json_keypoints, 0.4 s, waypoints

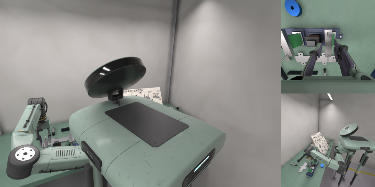R 605 227 984, 0 0 -100, 26 97 0, 36. Base. Camera -350 326 1580, 69 -64 -33, -67 -74 3
{"arm": {"points": [604.3, 227.3, 1104.3, 597.4, 200.2, 984.3, 611.8, 254.2, 984.3]}, "base": [0.0, 0.0, 0.000]}

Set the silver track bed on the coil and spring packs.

{"arm": {"points": [620.8, 199.5, 1128.4, 613.6, 170.4, 1003.1, 664.1, 248.3, 1017.3]}, "base": [0.1, 0.0, 0.000]}
